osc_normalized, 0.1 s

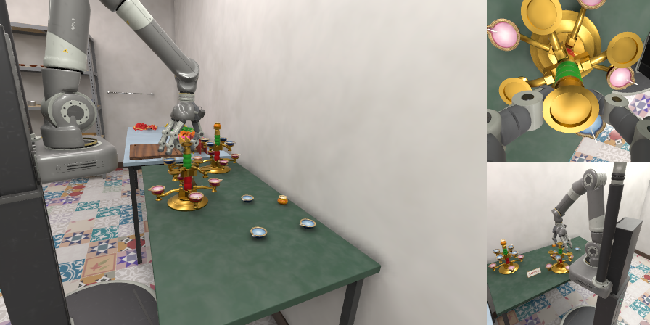R 417 -62 242, -3 -2 -100, -100 -8 3, 23, tips 0 -24 175, 30 94 176, 0 23 177, -30 94 176. Base. Camera -24 -896 455, 64 71 -28, 75 -66 5

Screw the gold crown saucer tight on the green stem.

[0.000, 0.000, 0.000, 0.000, 0.000, 0.000, 0.65, 0.000, -0.010, 0.001, 0.000, 0.000, 0.000, 0.000, 0.009, 0.001, 0.000, 0.000, 0.000, 0.000, 0.000, 0.000]
